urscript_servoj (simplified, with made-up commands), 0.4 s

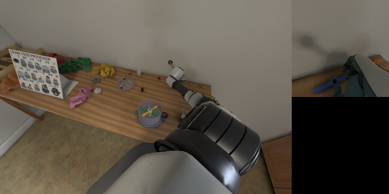R joints 2 48 67 7 -60 111, 372 -706 38, 36 -9 -93, -24 -97 0, 22, tips 17 21 106, 17 73 108, 6 44 74, -10 40 66, -21 39 60. Torso joints 456. Base. Head -43 53. Camera 45 -58 690, 44 -41 -80, -68 -73 0
servoj([0.0267, 0.8315, 1.1741, 0.1196, -1.0467, 1.9303])
rq_move(196)
set_thumb([0.017, 0.021, 0.106])
set_index([0.017, 0.073, 0.108])
set_middle([0.006, 0.044, 0.074])
set_ring([-0.010, 0.040, 0.066])
set_little([-0.021, 0.039, 0.060])
set_torso([0.456])
set_base([0.000, 0.000, 0.0000])
set_head([-0.7515, 0.9182])

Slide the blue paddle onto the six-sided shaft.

servoj([0.0872, 0.7936, 1.0925, 0.0826, -1.0153, 1.9049])
set_index([0.017, 0.072, 0.108])
set_head([-0.7487, 0.9186])
